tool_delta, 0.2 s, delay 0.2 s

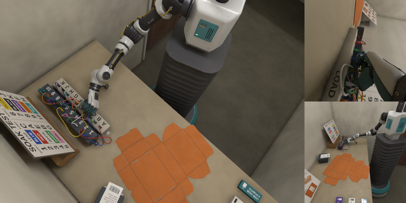R -261 1165 427, -71 47 -53, 54 -13 -83, 0, tips 16 39 106, 19 53 106, 7 45 63, -11 43 56, -22 42 51. Base. Camera 2041, 10 91 40, 99 -11 0

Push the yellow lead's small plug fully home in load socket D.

R502499500501502499501t503507497i502493497m500500500r500499500l501499500 B500500500
